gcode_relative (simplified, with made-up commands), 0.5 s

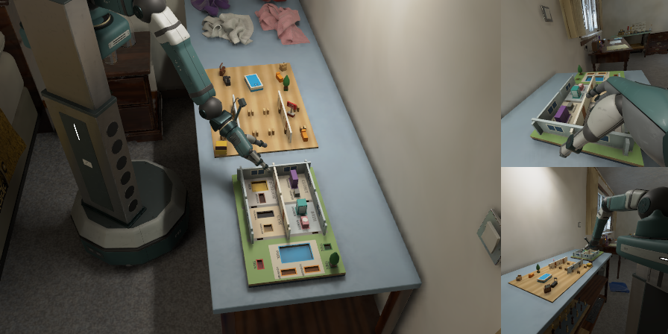R -52 -761 116, 42 -65 -63, -83 -55 1, 70, tips 15 -11 123, 16 105 124, 6 43 78. Base. Camera -1037 -1244 1214, 61 33 -72, 48 -87 0

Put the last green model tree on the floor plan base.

G91 G1 X-23.3 Y5.8 Z1.5 A6.0 B5.5 C3.0 S45.8
M100 (thumb) 0.0 16.8 2.1
M100 (index) -0.4 -18.7 1.8
M100 (middle) 0.3 2.0 -1.8
